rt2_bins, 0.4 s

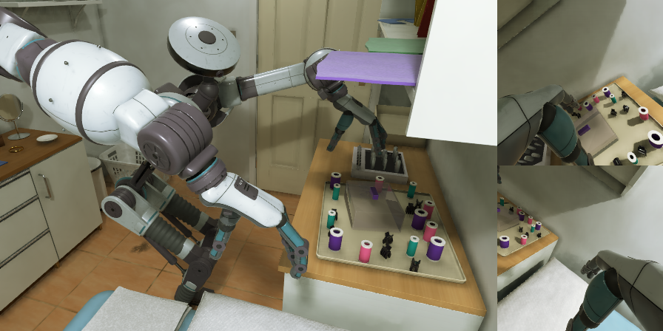R 472 -684 290, 0 0 -100, 100 0 0, 119, tips 21 -14 152, 30 130 154, 6 130 155. L 681 -131 272, 0 0 -100, -100 0 0, 119, tips 22 14 152, 30 -130 154, 6 -129 154. Base. Camera 551 -1133 701, -18 87 -45, 98 20 0

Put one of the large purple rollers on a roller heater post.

0 128 128 128 128 128 128 0 128 128 128 128 128 128 128 128 128 128 128 128 128 128 128 72 128 128 128 122 128 127 130 181 80 128 128 128
